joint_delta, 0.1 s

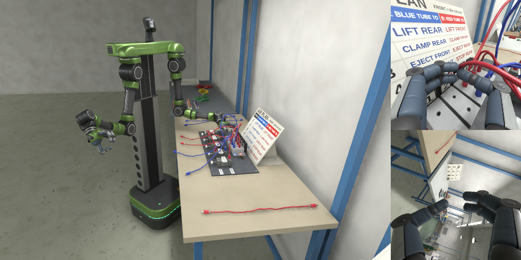R joints 75 13 114 40 -101 -80, 403 -612 282, 97 18 -16, 8 42 91, 24, tips 0 -21 130, 12 20 130, -12 20 131. L joints 19 -3 95 82 -64 8, 640 247 133, 99 -8 -11, -8 -100 -4, 0, tips 0 10 129, 12 -4 131, -12 -5 129. Torso joints 661. Base. Camera 1358 -1120 804, -58 71 -40, 78 63 0

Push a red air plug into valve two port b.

R500500500500500500501t500500499i500500500m500500500 Lt500497498i500505498m500500500 B500500500
